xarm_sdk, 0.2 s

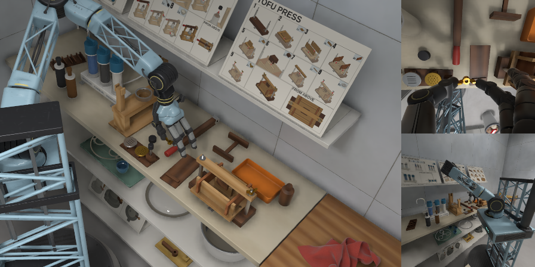R 117 -529 133, -14 -10 -99, -83 -53 17, 36, tips 0 -33 175, 30 94 176, 0 26 176, -30 95 176. Camera -1097 -153 1422, 66 -27 -70, -30 -95 9
arm.set_servo_cartesian([116.9, -528.6, 133.5, 170.4, -0.4, -57.2])
arm.set_gripper_position(201)
arm.move_thumb(0.0, -33.2, 175.0)
arm.move_index(30.3, 94.2, 175.9)
arm.move_middle(0.0, 26.0, 176.4)
arm.move_ring(-30.3, 95.2, 176.2)

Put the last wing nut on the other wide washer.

arm.set_servo_cartesian([81.0, -554.2, 165.3, 170.3, -0.9, -58.7])
arm.set_gripper_position(119)
arm.move_thumb(0.0, -24.1, 172.6)
arm.move_index(30.3, 94.4, 175.8)
arm.move_middle(0.0, 12.7, 172.9)
arm.move_ring(-30.3, 94.8, 176.4)
